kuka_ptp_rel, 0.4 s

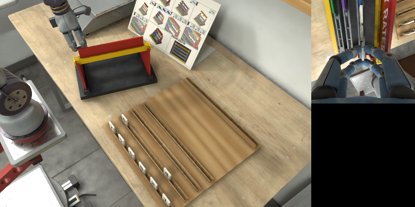R joints -17 -13 136 -12 53 134, 579 47 214, 11 -14 -98, -36 -93 9, 1, tips 18 -9 146, 18 8 146, -18 5 146, -18 -6 145. Torso joints 413. Base. Camera 332 -745 900, 36 47 -80, 79 -61 0

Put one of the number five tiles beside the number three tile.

PTP_REL {A1 0.14, A2 0.68, A3 0.22, A4 -0.12, A5 -0.91, A6 0.08}
GRIP(0.0)
